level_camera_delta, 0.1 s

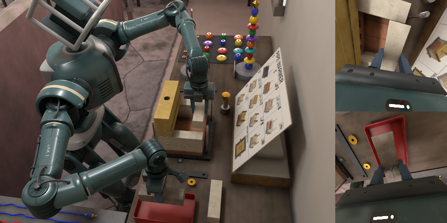R -95 858 543, 0 100 0, -19 0 -98, 39. L 57 808 877, 1 100 -1, 98 -1 -19, 39. Base. Camera 955, -6 68 73, 100 9 0

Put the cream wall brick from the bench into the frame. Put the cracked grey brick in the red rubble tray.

R501513501500500500486 L500499500500500500486 B500500500
